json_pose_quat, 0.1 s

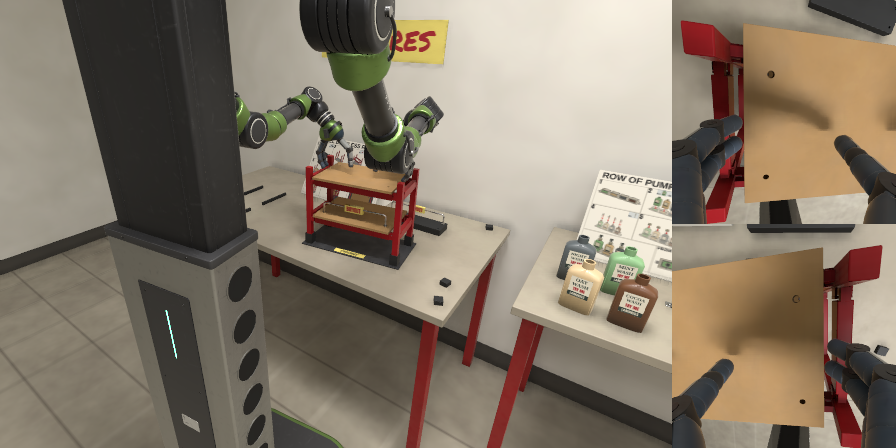R 689 -110 1045, 4 14 -99, 0 -99 -14, 91, tips 0 -59 146, 12 50 148, -12 48 148. L 689 103 1046, 4 -15 -99, -2 -99 15, 91, tips 0 59 145, 12 -49 148, -12 -49 148. Base. Camera -543 -519 1477, 80 40 -44, 45 -89 1
{"right": {"position": [0.689, -0.110, 1.045], "rotation": [0.072, -0.997, 0.004, -0.022], "gripper": 0.091, "thumb": [0.000, -0.059, 0.146], "index": [0.012, 0.050, 0.148], "middle": [-0.012, 0.048, 0.148]}, "left": {"position": [0.689, 0.103, 1.046], "rotation": [0.076, 0.997, -0.008, 0.023], "gripper": 0.091, "thumb": [0.000, 0.059, 0.145], "index": [0.012, -0.049, 0.148], "middle": [-0.012, -0.049, 0.148]}, "base": [0.000, 0.000, 0.000]}

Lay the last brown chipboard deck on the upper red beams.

{"right": {"position": [0.689, -0.112, 1.052], "rotation": [0.072, -0.997, 0.004, -0.021], "gripper": 0.098, "index": [0.012, 0.057, 0.147], "middle": [-0.012, 0.057, 0.147]}, "left": {"position": [0.690, 0.105, 1.053], "gripper": 0.098, "index": [0.012, -0.058, 0.147], "middle": [-0.012, -0.057, 0.147]}}
